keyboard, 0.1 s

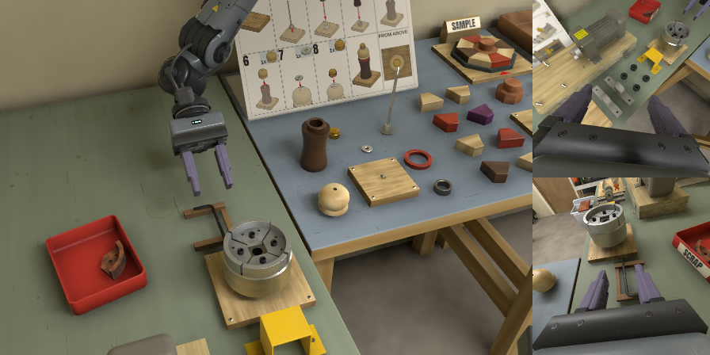R -95 632 699, 28 50 -82, -95 1 -32, 46. L 161 491 218, -62 72 31, 54 11 83, 94. Base. Camera 705, 0 66 75, 100 0 0

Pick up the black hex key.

-
